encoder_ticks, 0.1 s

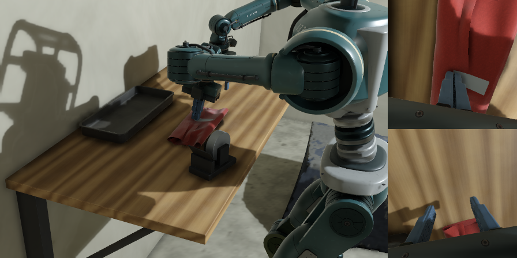R joints 103 57 -119 104 -87 71 -45, 446 -293 61, 0 0 -100, -100 1 0, 59. L joints 84 -1 -102 82 76 -77 -4, 441 -88 30, 17 0 -99, -99 1 -17, 1. Torso joints 420. Base. Camera -78 1219 683, 33 -83 -45, -92 -38 2
3217,2694,695,3226,1058,2854,1535,59,3007,2031,888,2977,2913,1177,2001,1,420,0,0,2048

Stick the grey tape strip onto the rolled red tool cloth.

3217,2692,695,3224,1060,2855,1534,59,3001,2024,886,2946,2914,1179,1978,41,420,0,0,2048
